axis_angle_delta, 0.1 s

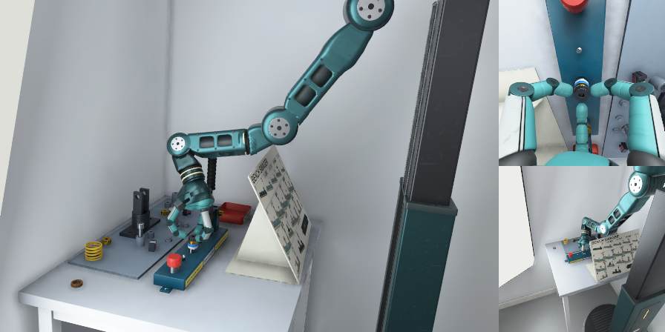R 445 106 67, 0 0 -100, 83 -55 0, 31, tips 0 -24 136, 21 12 137, -21 12 137. Base. Camera 53 1152 563, 23 -94 -25, -96 -25 8

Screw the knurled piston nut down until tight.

position: 0.0 0.0 -0.2; rotation: -0.14 -0.01 0.99 3.5; gripper: 3.1; thumb: 0.0 0.0 0.0; index: 0.0 0.0 0.0; middle: 0.0 0.0 0.0
base: 0.0 0.0 0.0
